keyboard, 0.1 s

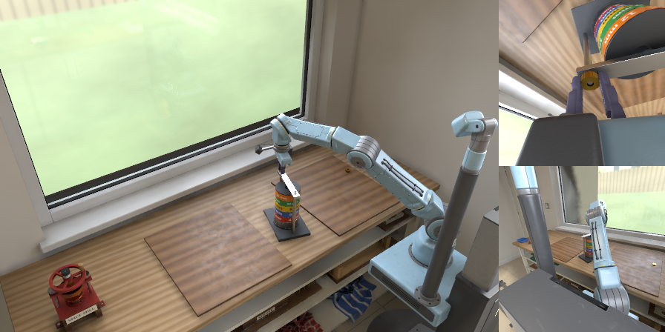R 121 1007 1474, 0 100 0, 24 0 -97, 23. Base. Camera 1241, 0 56 83, 100 1 0

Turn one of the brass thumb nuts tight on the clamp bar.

> d3 s1 e11 x23
